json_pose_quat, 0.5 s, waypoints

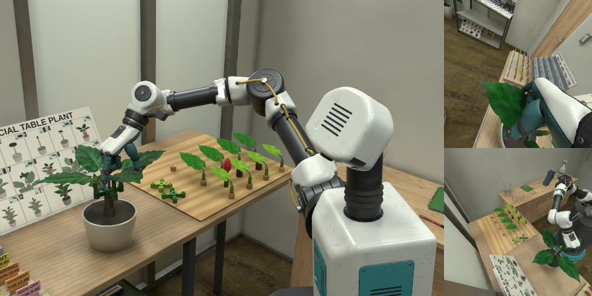R 519 -390 241, -9 14 -99, 84 54 0, 63, tips 15 -7 124, 15 97 126, 6 45 65, -10 42 57, -21 41 52. Base. Camera 383 721 823, -10 -91 -40, -100 8 6
{"arm": {"position": [0.519, -0.390, 0.241], "rotation": [0.072, -0.478, -0.874, -0.042], "gripper": 0.063, "thumb": [0.015, -0.007, 0.124], "index": [0.015, 0.097, 0.126], "middle": [0.006, 0.045, 0.065], "ring": [-0.010, 0.042, 0.057], "little": [-0.021, 0.041, 0.052]}, "base": [0.000, 0.000, 0.000]}

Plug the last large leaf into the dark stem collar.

{"arm": {"position": [0.519, -0.391, 0.228], "gripper": 0.048, "thumb": [0.016, 0.005, 0.126], "index": [0.015, 0.092, 0.126], "ring": [-0.010, 0.043, 0.057], "little": [-0.021, 0.041, 0.053]}}
